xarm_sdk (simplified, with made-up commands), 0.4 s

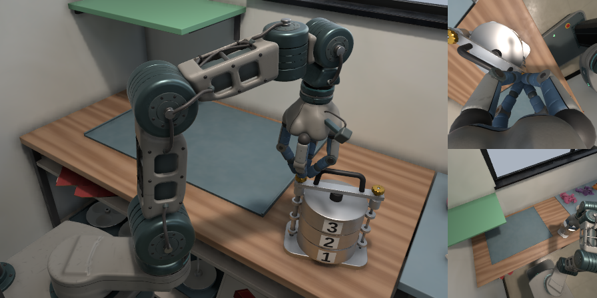R 396 -317 210, 0 0 -100, -15 99 0, 9, tips 0 -14 157, 9 0 157, 0 14 157, -8 0 155. Base. Camera -223 -524 667, 70 46 -55, 56 -83 2
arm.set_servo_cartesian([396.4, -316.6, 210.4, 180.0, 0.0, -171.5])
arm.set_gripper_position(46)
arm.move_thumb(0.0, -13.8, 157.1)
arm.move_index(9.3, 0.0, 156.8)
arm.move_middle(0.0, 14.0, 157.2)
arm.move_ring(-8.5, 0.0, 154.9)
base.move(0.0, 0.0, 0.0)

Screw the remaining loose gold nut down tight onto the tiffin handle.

arm.set_servo_cartesian([396.3, -316.9, 200.0, 180.0, 0.0, -188.5])
arm.set_gripper_position(0)
arm.move_thumb(0.0, -10.7, 156.1)
arm.move_index(4.3, 0.0, 154.8)
arm.move_middle(0.0, 10.9, 155.6)
arm.move_ring(-8.0, 0.0, 154.7)
